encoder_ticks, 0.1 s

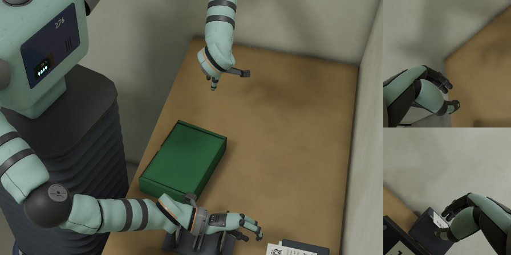R joints 66 31 -94 70 -24 -49 144, 648 -60 98, 66 23 -72, 69 21 70, 25, tips 12 21 105, 18 58 105, 4 58 105. L joints 90 60 -100 111 -125 126 -36, 365 275 176, -5 0 -100, 55 -84 -2, 25, tips 13 -21 104, 18 -58 105, 4 -59 105. Torso joints 324. Base. Camera 844 -691 1211, -32 58 -75, 87 49 0
2804,2405,982,2840,1771,1490,3686,25,12,21,105,18,58,105,4,58,105,3076,2735,907,3314,622,3479,1643,25,13,-21,104,18,-58,105,4,-59,105,324,0,0,2048

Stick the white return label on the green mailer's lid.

2811,2379,970,2747,1754,1536,3705,25,12,21,105,18,58,105,4,58,105,3074,2732,905,3310,623,3479,1640,26,13,-20,104,18,-59,105,4,-59,105,325,0,0,2048
